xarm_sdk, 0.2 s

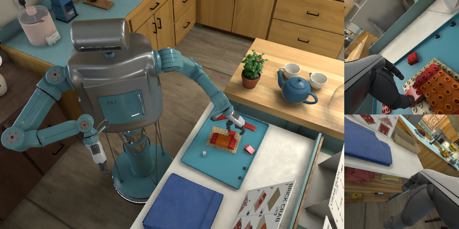R 352 -123 983, 0 0 -100, 99 16 0, 54, tips 15 0 124, 16 95 125, 6 43 74. L 239 538 873, 1 0 -100, -56 -83 -1, 28, tips 15 -17 124, 16 -77 125, 7 -44 69. Base. Camera 1050 115 2130, -62 8 -78, 19 98 -6
right.set_servo_cartesian([351.8, -122.7, 983.1, 179.8, -0.1, 99.1])
right.set_gripper_position(481)
right.move_thumb(15.3, -0.3, 124.1)
right.move_index(15.6, 94.5, 125.0)
right.move_middle(6.2, 43.4, 74.4)
left.set_servo_cartesian([239.4, 538.0, 872.9, -179.7, -0.3, -34.0])
left.set_gripper_position(251)
left.move_thumb(15.3, -17.1, 124.0)
left.move_index(15.7, -76.5, 125.3)
left.move_middle(6.7, -44.3, 68.5)
base.move(0.0, 0.0, 0.0)

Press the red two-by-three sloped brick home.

right.set_servo_cartesian([352.0, -122.1, 982.9, 179.8, -0.1, 99.1])
right.set_gripper_position(487)
right.move_thumb(15.3, -0.5, 124.0)
right.move_index(15.6, 95.0, 125.0)
right.move_middle(6.2, 43.4, 74.2)
left.set_servo_cartesian([245.9, 551.3, 866.8, -179.7, -0.3, -34.0])
left.set_gripper_position(259)
left.move_thumb(15.5, -17.0, 124.0)
left.move_index(15.8, -77.2, 125.3)
left.move_middle(6.7, -44.1, 73.6)
